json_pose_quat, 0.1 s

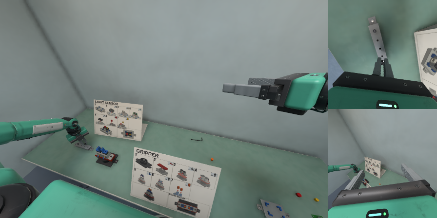R 437 -102 1507, 64 70 -32, 71 -69 -11, 110. L 426 711 931, -1 1 -100, 90 -43 -1, 8. Base. Head 15 40. Camera 137 25 1637, 74 20 -64, 26 -96 0
{"right": {"position": [0.437, -0.102, 1.507], "rotation": [0.267, -0.759, -0.287, -0.520], "gripper": 0.110}, "left": {"position": [0.426, 0.711, 0.931], "rotation": [0.005, -0.846, -0.533, 0.002], "gripper": 0.008}, "base": [0.000, 0.000, 0.000], "head": [0.267, 0.690]}

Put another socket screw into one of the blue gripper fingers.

{"left": {"position": [0.421, 0.689, 0.974], "rotation": [0.002, -0.820, -0.572, 0.003], "gripper": 0.000}}
